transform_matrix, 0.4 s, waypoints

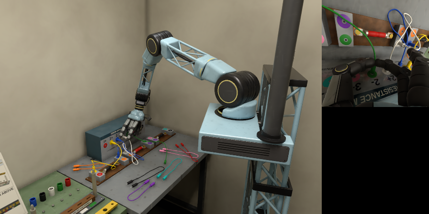R 684 -402 103, 13 32 -94, 20 92 34, 0, tips 0 -12 160, 30 95 176, 0 7 162, -30 95 176. Base. Camera 78 1042 832, 26 -91 -32, -96 -28 1
matrix: -0.972 0.197 0.128 0.684 0.228 0.918 0.323 -0.402 -0.054 0.343 -0.938 0.103; gripper: 0.000; thumb: 0.000 -0.012 0.160; index: 0.030 0.095 0.176; middle: 0.000 0.007 0.162; ring: -0.030 0.095 0.176
base: 0.000 0.000 0.000

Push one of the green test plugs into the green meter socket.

matrix: -0.971 0.194 0.140 0.691 0.230 0.920 0.319 -0.405 -0.067 0.341 -0.937 0.108; thumb: 0.000 0.010 0.142; middle: 0.000 -0.026 0.133
